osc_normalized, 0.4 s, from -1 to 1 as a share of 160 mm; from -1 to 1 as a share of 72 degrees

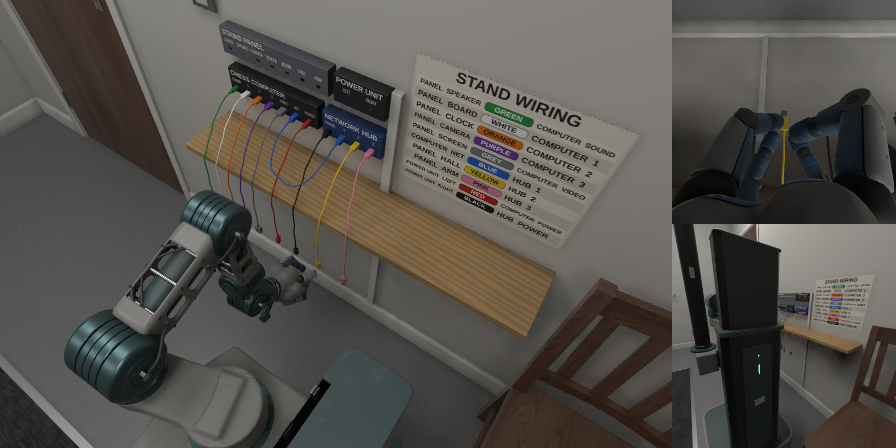R 228 -411 595, 0 -74 -67, 71 -47 53, 17, tips 0 -13 157, 21 0 125, 0 22 158, -22 0 157. Base. Camera -220 66 1693, 35 -50 -80, -82 -58 0

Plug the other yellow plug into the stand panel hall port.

[0.001, -0.075, -0.013, -0.001, -0.007, -0.005, 0.79, 0.000, 0.000, 0.000, 0.000, 0.000, 0.000, 0.000, 0.000, 0.000, 0.000, 0.000, 0.000, 0.000, 0.000, 0.000]
